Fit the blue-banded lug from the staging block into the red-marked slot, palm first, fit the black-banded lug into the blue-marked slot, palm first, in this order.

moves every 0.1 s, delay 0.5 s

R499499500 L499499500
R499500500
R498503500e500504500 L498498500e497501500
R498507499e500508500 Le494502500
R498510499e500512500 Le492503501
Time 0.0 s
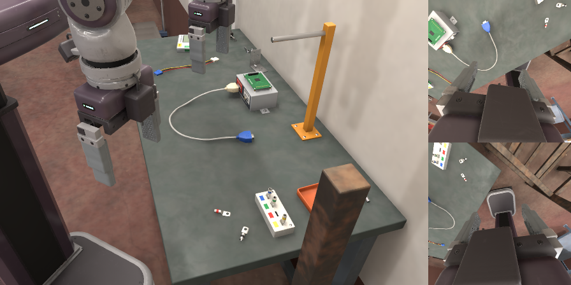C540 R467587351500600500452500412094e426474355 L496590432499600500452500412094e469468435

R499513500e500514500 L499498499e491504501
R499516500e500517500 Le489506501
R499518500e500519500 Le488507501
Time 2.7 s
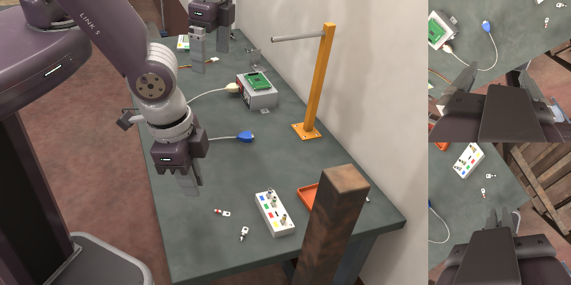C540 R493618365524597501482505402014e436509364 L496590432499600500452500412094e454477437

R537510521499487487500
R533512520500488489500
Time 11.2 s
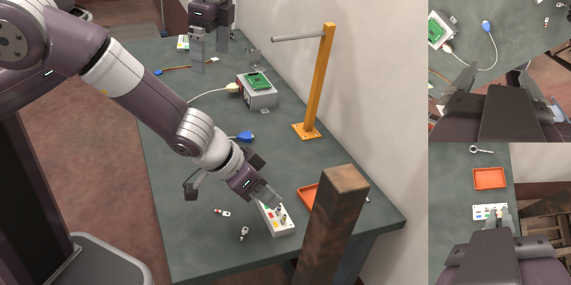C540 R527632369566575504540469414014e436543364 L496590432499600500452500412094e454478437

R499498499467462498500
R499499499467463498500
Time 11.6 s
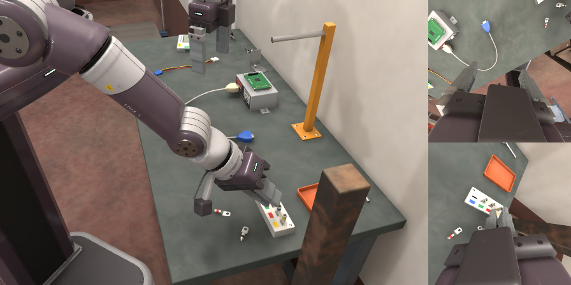C540 R527632369566575504572438470014e436543364 L496590432499600500452500412094e454478438

R499499500467462497500
R499499500467462497500
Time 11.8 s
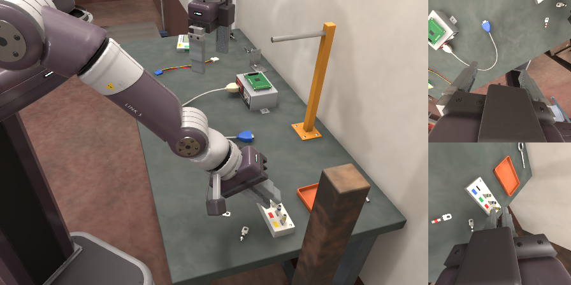C540 R527632369566575504574434508014e437542364 L496590432499600500452500412094e454478438

R498499500466463498500
R499498500467463498500
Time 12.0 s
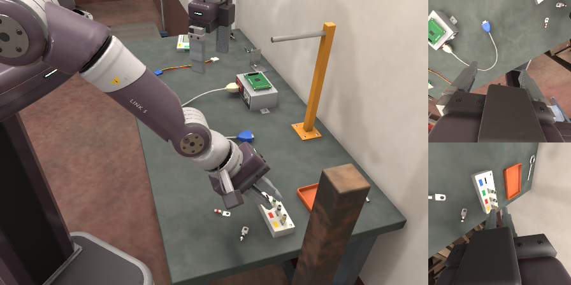C540 R527632369566575504566440545014e436543364 L496590432499600500452500412094e454478438

R499499500467463497500
R498500499470465497500
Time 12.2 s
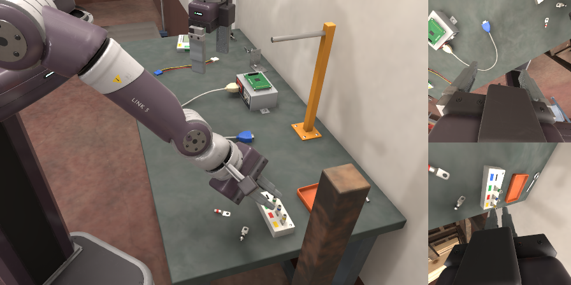C540 R527632369566575504553450568014e436543364 L496590432499600500452500412094e454478438

R498499499475469498500
R495500497488476499500
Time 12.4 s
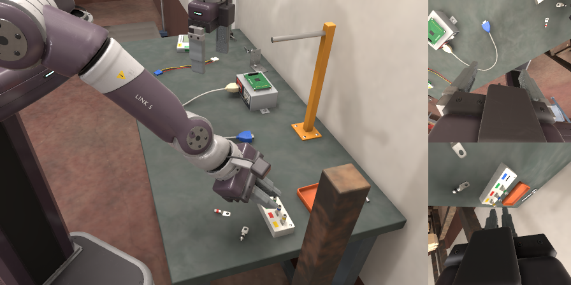C540 R527632369566575504522475594014e436543364 L496590432499600500452500412094e454478438

R491502495501482500522
R489503493507484501500
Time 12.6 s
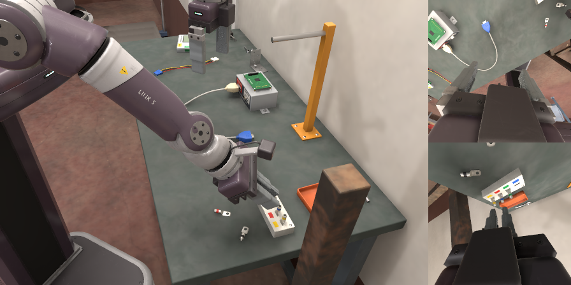C540 R527632369566575504494500600014e436543364 L496590432499600500452500412094e454478438

R488503493509484502500
R487502494509484502500
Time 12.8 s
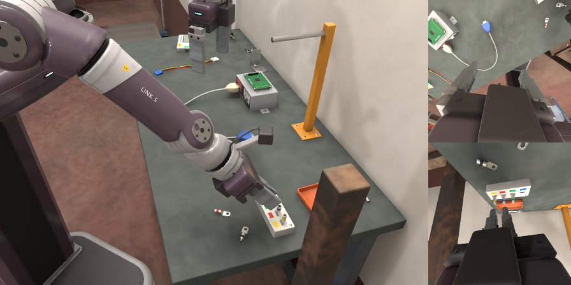C540 R527632369566575504469522593014e436542364 L496590432499600500452500412094e454478438

R487502494509484502500
R488503494509484502500
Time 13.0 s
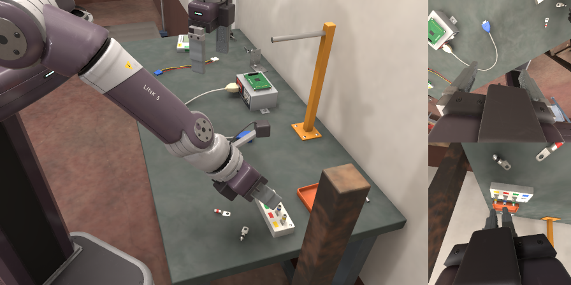C540 R526632368565575511454528584014e438540360 L496590432499600500452500412094e454478438

R488503494509484502500
R488503494509484502500
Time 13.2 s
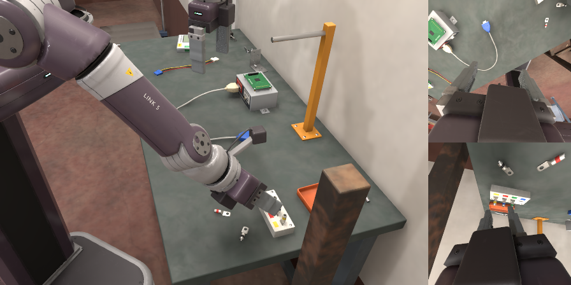C540 R524633367563575522444523579036e441539355 L496590432499600500452500412094e454478438

R488503493508484502500
R488504493508484502500
